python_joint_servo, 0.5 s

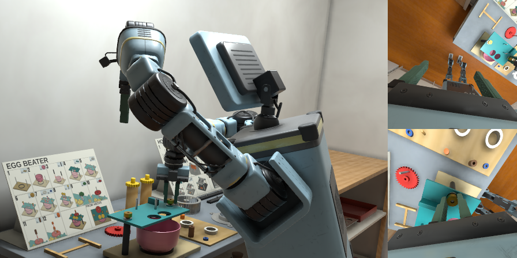R joints 127 62 -113 119 93 -79 129, 419 -303 981, 0 0 -100, -96 -28 0, 24. L joints 152 31 -90 87 -52 112 -116, 407 161 1332, 0 0 -100, 0 -100 0, 110. Torso joints 463. Base. Camera -104 1510 1544, 24 -96 -16, -96 -26 9
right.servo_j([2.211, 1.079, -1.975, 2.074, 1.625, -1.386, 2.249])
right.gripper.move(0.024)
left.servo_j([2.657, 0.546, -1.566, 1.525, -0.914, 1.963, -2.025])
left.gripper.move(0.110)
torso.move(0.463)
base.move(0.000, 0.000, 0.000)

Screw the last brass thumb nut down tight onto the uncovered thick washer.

right.servo_j([2.219, 1.077, -1.982, 2.075, 1.630, -1.384, 2.879])
right.gripper.move(0.037)
